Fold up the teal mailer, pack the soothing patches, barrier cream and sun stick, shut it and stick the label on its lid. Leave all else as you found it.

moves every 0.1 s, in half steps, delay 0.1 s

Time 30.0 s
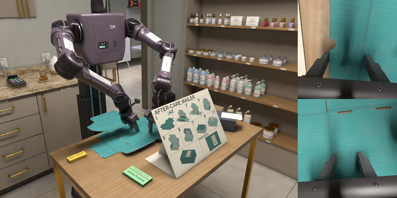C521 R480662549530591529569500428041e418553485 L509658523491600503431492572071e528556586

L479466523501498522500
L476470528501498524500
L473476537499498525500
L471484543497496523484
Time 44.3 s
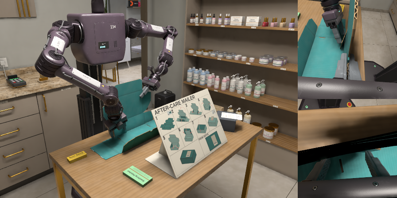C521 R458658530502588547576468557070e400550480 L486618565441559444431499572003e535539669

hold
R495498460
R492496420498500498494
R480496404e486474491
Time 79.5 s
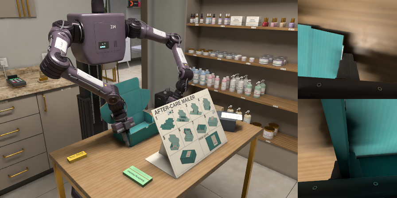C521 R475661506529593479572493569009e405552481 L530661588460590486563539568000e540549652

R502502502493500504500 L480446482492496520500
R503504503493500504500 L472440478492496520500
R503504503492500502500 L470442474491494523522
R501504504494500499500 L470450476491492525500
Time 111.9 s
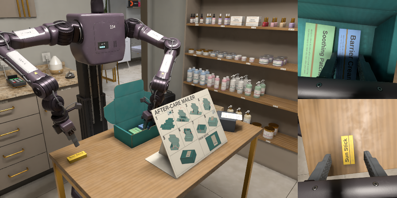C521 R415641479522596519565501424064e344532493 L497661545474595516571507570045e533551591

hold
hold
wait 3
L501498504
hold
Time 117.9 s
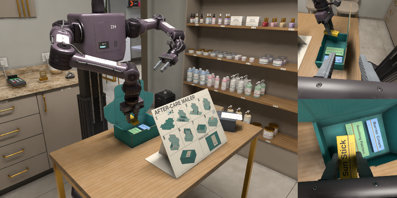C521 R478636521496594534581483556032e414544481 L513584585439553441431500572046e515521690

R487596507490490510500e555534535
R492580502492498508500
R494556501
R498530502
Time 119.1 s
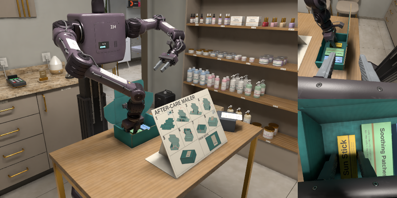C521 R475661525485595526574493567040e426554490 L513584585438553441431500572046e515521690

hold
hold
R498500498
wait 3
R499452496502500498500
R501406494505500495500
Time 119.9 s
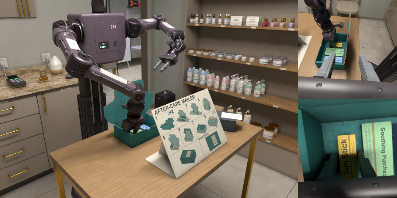C521 R475661524485595526574493567040e426554490 L513584585438553441431500572046e515521690

R502388491512504489500
R499390494519510485505
R487398495529524491500
R475410497535542500509
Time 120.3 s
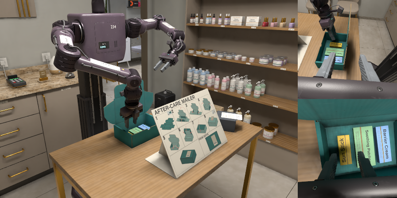C521 R476639523493594534576482563040e415545481 L513584585438552441431500572046e515521690

R464424494536550504500
R454436488536552506507
R438460469534550507500
R423484450532546507504
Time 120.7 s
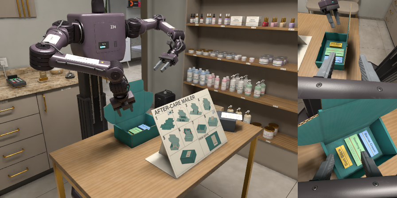C521 R469622521509582557592472527053e392543477 L513584585438552441431500572046e515521690

R417498441532542505500
R414502437530540506503e406484521
R416502437528540506500e417478525
R418504436526540506503
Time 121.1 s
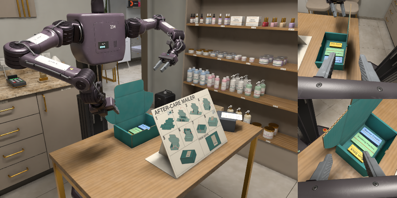C521 R452621509526568569596474489060e367541481 L513584585438553441431500572046e516520690

R418504438526538506500
R418502436528540504504
R418504436528540504500
R418504436526538506503
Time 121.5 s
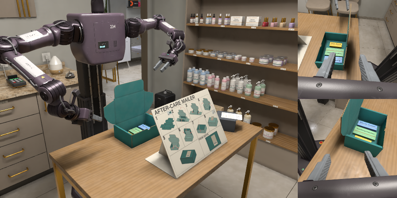C521 R434621495546555570588483456067e353537487 L513584585438553441431500572046e516520690

R420504436526538506500
R425502439524536505500
R453502463515522503500
hold
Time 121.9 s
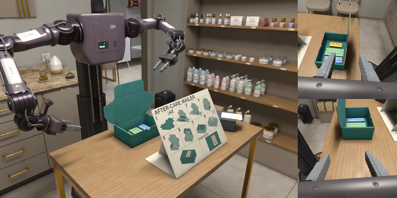C521 R416622481563543564572498430070e348536490 L513584585439553441431500572046e516521690

hold
R503498503500500500500
hold
B500501500
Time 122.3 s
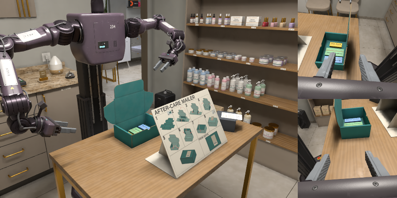C521 R414622479566542563569500428070e348536490 L513584585439553441431500572046e516521690

B498508500
B495521500
B491535500
B488545499
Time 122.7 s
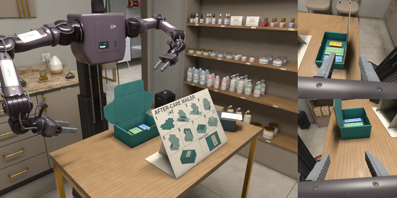C521 R415623481566541563569500428070e350536494 L514583587439553442431500572046e518520693

B486552499
B486553499
B487549500
B490539500
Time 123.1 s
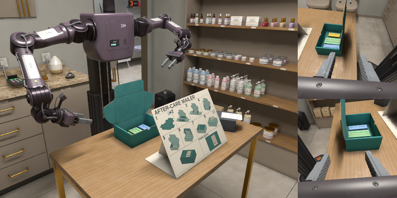C521 R428622503566542563569500428070e361536514 L527584608438552441431500572046e530520713

B493527499
B497513499
R493502495
hold
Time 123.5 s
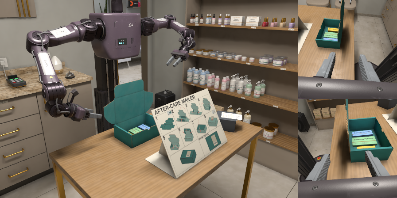C521 R435622514566542562569500427070e369537525 L534584619438552441431500573046e538521723

hold
hold
hold
hold
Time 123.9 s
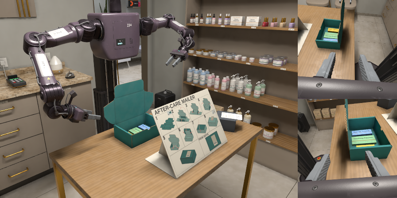C521 R434623512566542563569500428070e368536524 L533583617438553442431500572046e537520723

hold
hold
hold
L487502460
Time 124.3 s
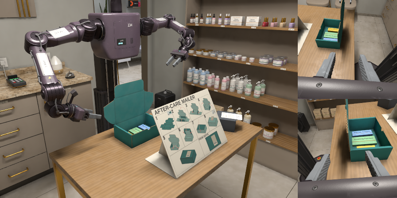C521 R434622513566542563569500428070e368536524 L534584618438553441431500572046e537521723

L476504421
L473504408
L473504406
L471504406
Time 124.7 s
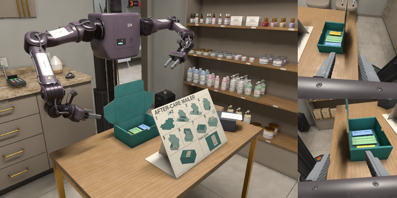C521 R434622513566542563569500427070e368536525 L529584604438553442431500573046e546525716

L468504411
L457506417
L444508426
L430512442
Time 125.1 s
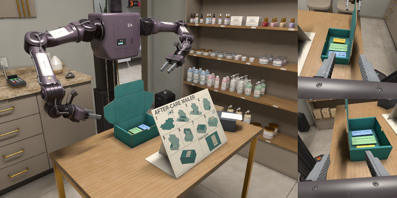C521 R434622513566542563569500428070e368536525 L522586584438553442431499573046e558532700

L415516460e524520443
L409516469500500498500e520524444
L414514474e516530443
L447508485e509520459
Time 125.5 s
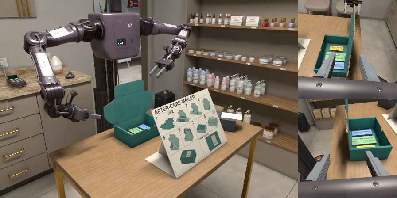C521 R434622513566542563569500428070e368536525 L504589573438553442431500573046e564538687

L483502498
hold
hold
L501498504
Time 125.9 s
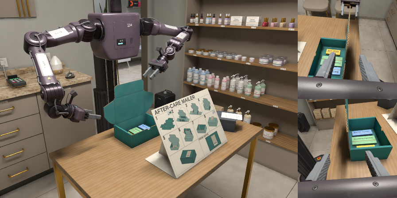C521 R434622513566542563569500428070e368536525 L497591571438553442431500573046e565540682

hold
R484500522500502500504 L492506494500500500495
R459500556 L479520478
R463498582498502500506 L468528468500502500492
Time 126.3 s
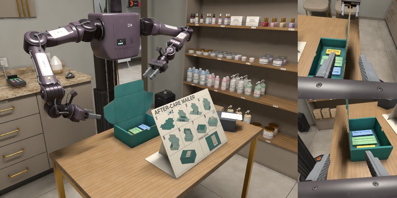C521 R433623514566542562569500427070e366535526 L497591570438553442431500573046e565541681

R500496590 L464530467
R529496565500502500500 L468530466498502500497
R539498520 L469532464
R539498489 L477524470500500500465
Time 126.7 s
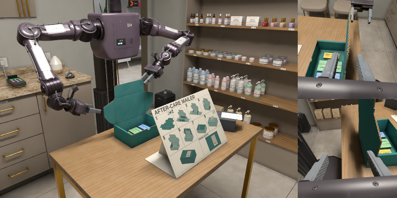C521 R431622531567542561568500426076e358527532 L489598563437553443433500574035e566547669

R534500478 L489510488
R533500482
R540496487
R552496494 L499498506506502507500
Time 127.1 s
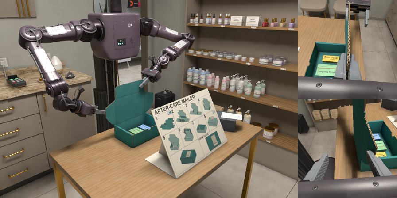C521 R439623527567542561567500426075e361530530 L486601558438553443432500574003e565551664

R562498504 L500498500518502516500
R565498516 L503498495526502525500e501496469
R564498531 L503500495529502528500
R560498540500500498482 L502502498529502528500
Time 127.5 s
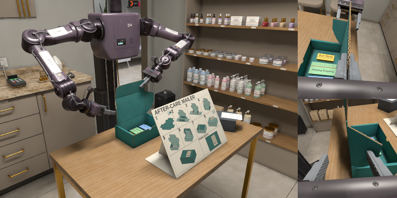C521 R451623526567543561567500426076e365535527 L487601558432552448433485572002e565550662

R554496541 L502502500529502526500
R542498540500500500462 L502500498529502526500
R524498534 L503502495529500528500
R508498525500500500460 L505504495529500528500
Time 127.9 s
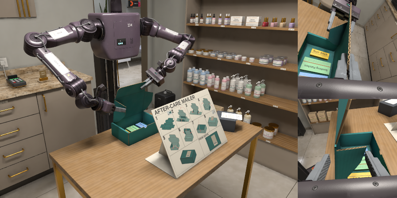C521 R463623534567542561567500426062e367538525 L488602557422548460439457567002e564552656

R500498518500500498470 L502504498529502528500
R499498513500500498466 L498504500529502528500
R498498509 L498504500529500528500
R497498507 L498504500531502528500e490508465
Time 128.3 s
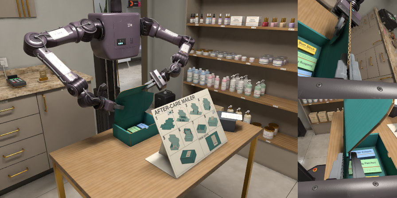C521 R464623538567542561567501426011e366537526 L490603555413539469450432554002e563555651

L502506498529502526500
L502506498529500526500
L502506500529498526500
L502506500529498526500
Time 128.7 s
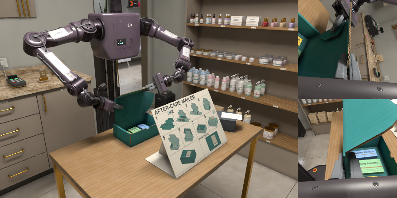C521 R463622538568542561566501425009e366537526 L490605554406525478469412535002e559558644

L502508500529500528500
L500508500529500526500
L500508500529498526500
L500508500529498526500
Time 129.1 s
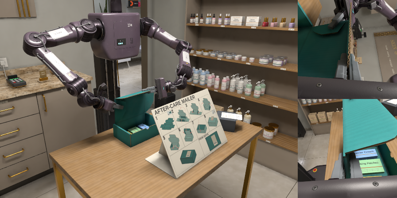C521 R463622538568542561566501425009e366537526 L490606554402512482485403517002e557561640

L500508500529500526500
L498508502529500526500
L498508502529498526500
L498506502521498520500
